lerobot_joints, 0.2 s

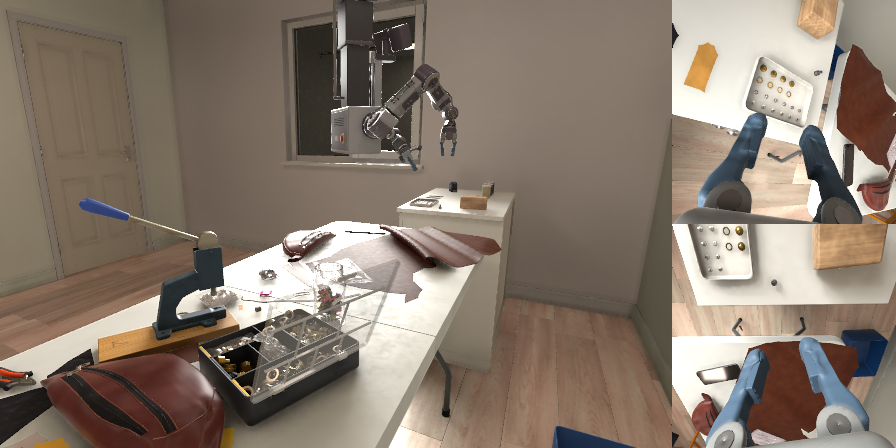R joints 143 20 36 104 49 -41 -75, 395 -188 274, -1 0 -100, 86 -50 -1, 28. L joints 88 60 83 117 40 -8 116, 384 118 186, 20 -67 -72, -59 -67 45, 30. Torso joints 528. Base. Camera -602 -1771 363, 27 94 -23, 96 -28 -1
{"right_j1.pos": 143.1, "right_j2.pos": 20.0, "right_j3.pos": 36.1, "right_j4.pos": 103.8, "right_j5.pos": 49.5, "right_j6.pos": -41.2, "right_j7.pos": -75.3, "right_grip.pos": 39, "left_j1.pos": 88.4, "left_j2.pos": 59.9, "left_j3.pos": 82.9, "left_j4.pos": 117.2, "left_j5.pos": 40.2, "left_j6.pos": -7.7, "left_j7.pos": 115.7, "left_grip.pos": 42, "t1.pos": 527.7, "forward.pos": 0.0, "left.pos": 0.0, "turn_left.pos": 0.0}

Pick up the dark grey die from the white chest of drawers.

{"right_j1.pos": 132.2, "right_j2.pos": 17.5, "right_j3.pos": 35.9, "right_j4.pos": 102.4, "right_j5.pos": 44.4, "right_j6.pos": -31.7, "right_j7.pos": -71.5, "right_grip.pos": 39, "left_j1.pos": 83.1, "left_j2.pos": 62.5, "left_j3.pos": 83.3, "left_j4.pos": 120.0, "left_j5.pos": 31.0, "left_j6.pos": -2.4, "left_j7.pos": 122.0, "left_grip.pos": 42, "t1.pos": 527.7, "forward.pos": 0.0, "left.pos": -0.1, "turn_left.pos": 0.0}
